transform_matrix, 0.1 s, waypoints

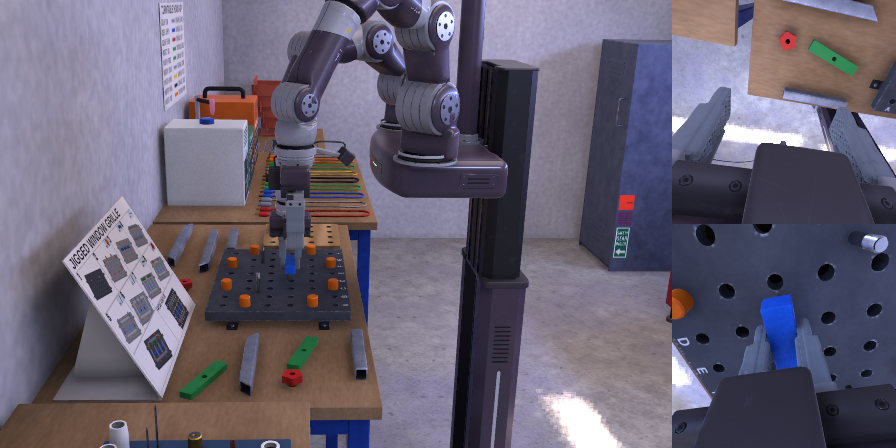R 340 -1 85, 0 -1 -100, 100 0 0, 23. L 323 434 300, 0 0 -100, 0 -100 0, 94. Base. Camera 309 1671 692, -4 -96 -29, -100 4 2
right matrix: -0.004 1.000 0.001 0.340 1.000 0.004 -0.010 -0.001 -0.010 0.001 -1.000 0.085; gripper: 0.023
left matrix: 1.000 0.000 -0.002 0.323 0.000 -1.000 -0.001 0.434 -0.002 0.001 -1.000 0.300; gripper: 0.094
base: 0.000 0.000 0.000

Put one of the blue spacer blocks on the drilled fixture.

right matrix: 0.005 1.000 0.002 0.339 1.000 -0.005 -0.002 0.054 -0.002 0.002 -1.000 0.082; gripper: 0.000
left matrix: 1.000 0.000 -0.001 0.322 0.000 -1.000 -0.001 0.434 -0.001 0.001 -1.000 0.301
base: 0.000 0.000 0.001
